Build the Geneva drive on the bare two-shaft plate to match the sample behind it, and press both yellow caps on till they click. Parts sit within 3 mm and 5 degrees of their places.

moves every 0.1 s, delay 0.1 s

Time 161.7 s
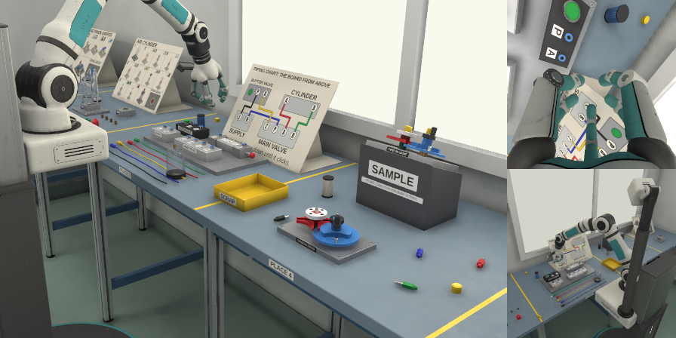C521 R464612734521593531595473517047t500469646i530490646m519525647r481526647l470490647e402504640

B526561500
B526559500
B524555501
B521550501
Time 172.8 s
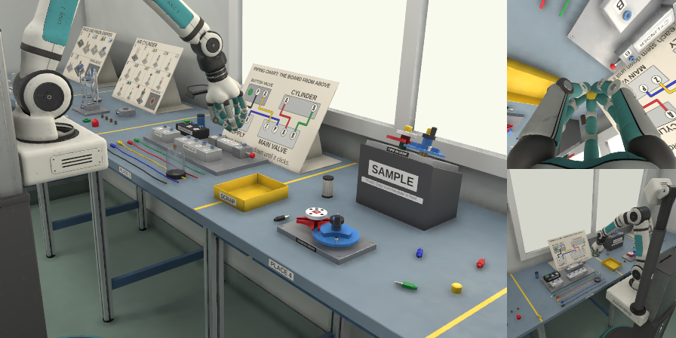C521 R487611642528594519585466540013t500484646i514495646m508511647r492511647l486495646e401490587

B500493500
B499486500
B498474500
B498463500
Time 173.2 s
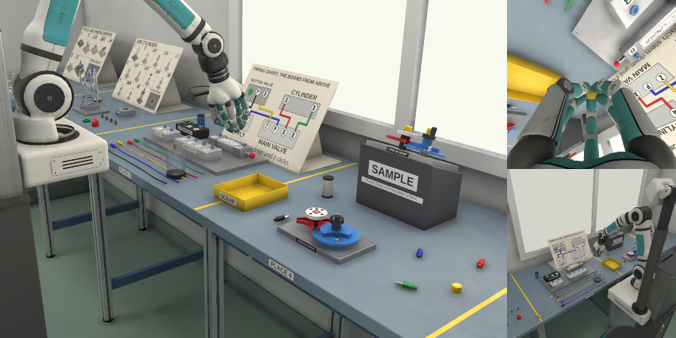C521 R488611639529594518585466540013t500484646i514495646m508511647r492511647l486495646e403490584

B498454500
B497447500
B496441500
B496437500
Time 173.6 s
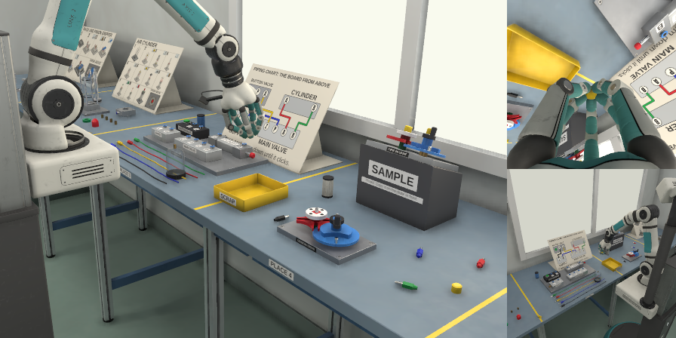C521 R500611623529594518585466540013t500484646i514495646m508511647r492511647l486495646e414490568

B497435500
B497434500
B496436500
B496439500
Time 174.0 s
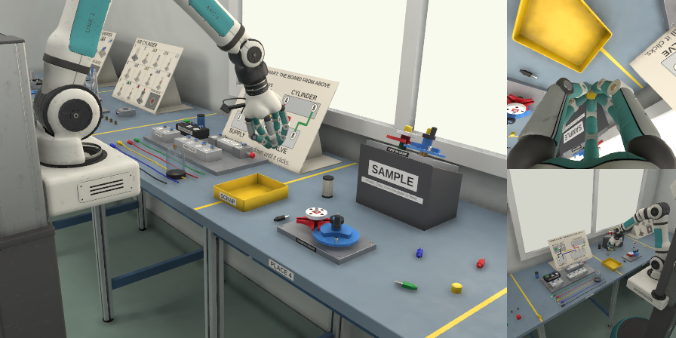C521 R516611600529594518585466540013t500484646i514495646m508511647r492511647l486495646e431490545

Rm492487491r509486490 B497444500
B497451500
B498459500
B498469500
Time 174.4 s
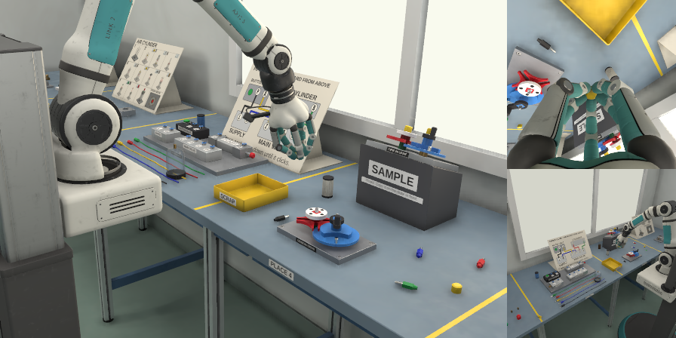C521 R531611579528594519585466540013t500484646i514495646m508511647r492511647l486495646e445490524

B499479500
B499490500
hold
hold
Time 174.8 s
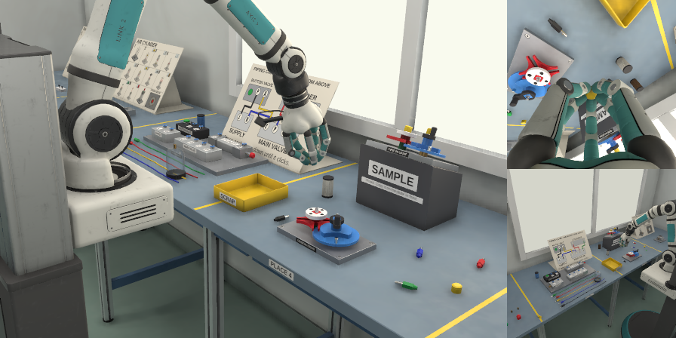C521 R537611571528594519585466540013t500484646i514495646m508511647r492511647l486495646e451490516

hold
hold
R501503487498499503500
R502508474495498507500
